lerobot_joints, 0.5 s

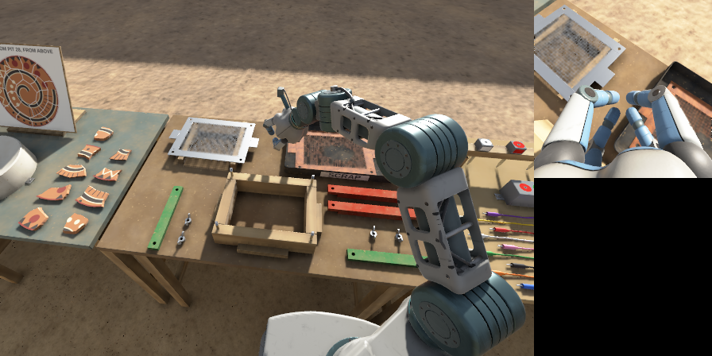R joints 46 -80 41 74 -4 27 131, 693 244 109, 48 39 -79, 3 -91 -42, 23, tips 0 -21 157, 21 0 156, 0 20 157, -20 0 157. Torso joints 521. Base. Head 9 50. Camera 16 175 689, 64 10 -77, 16 -99 0
{"j1.pos": 46.4, "j2.pos": -79.6, "j3.pos": 41.3, "j4.pos": 74.3, "j5.pos": -3.9, "j6.pos": 26.5, "j7.pos": 130.8, "grip.pos": 14, "thumb_x.pos": 0.0, "thumb_y.pos": -21.4, "thumb_z.pos": 156.9, "index_x.pos": 20.6, "index_y.pos": 0.0, "index_z.pos": 156.4, "middle_x.pos": 0.0, "middle_y.pos": 20.3, "middle_z.pos": 156.6, "ring_x.pos": -20.3, "ring_y.pos": 0.0, "ring_z.pos": 156.9, "t1.pos": 521.3, "forward.pos": 0.0, "left.pos": 0.0, "turn_left.pos": 0.0, "pan.pos": 9.0, "tilt.pos": 50.0}

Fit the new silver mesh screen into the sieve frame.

{"j1.pos": 37.9, "j2.pos": -80.2, "j3.pos": 46.3, "j4.pos": 67.3, "j5.pos": 3.1, "j6.pos": 26.4, "j7.pos": 136.6, "grip.pos": 15, "thumb_x.pos": 0.0, "thumb_y.pos": -22.4, "thumb_z.pos": 157.1, "index_x.pos": 22.3, "index_y.pos": 0.0, "index_z.pos": 157.1, "middle_x.pos": 0.0, "middle_y.pos": 22.1, "middle_z.pos": 157.2, "ring_x.pos": -21.8, "ring_y.pos": 0.0, "ring_z.pos": 157.5, "t1.pos": 521.5, "forward.pos": 0.2, "left.pos": 0.0, "turn_left.pos": 0.0, "pan.pos": 8.9, "tilt.pos": 50.0}
